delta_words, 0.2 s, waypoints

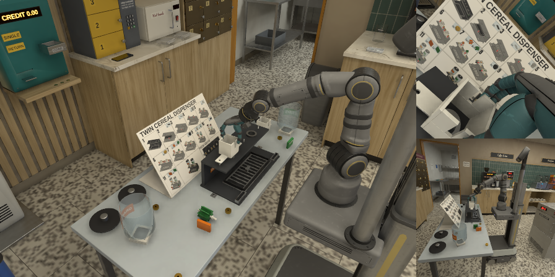R 84 669 956, -2 100 -4, -81 0 59, 53, tips 12 6 104, 20 71 105, 6 71 105. Base. Camera 887, -1 57 82, 100 1 0

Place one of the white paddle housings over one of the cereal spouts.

R down 3 away 1 tipleft 1 close 15t502521498i499491499m499490499 B500500500
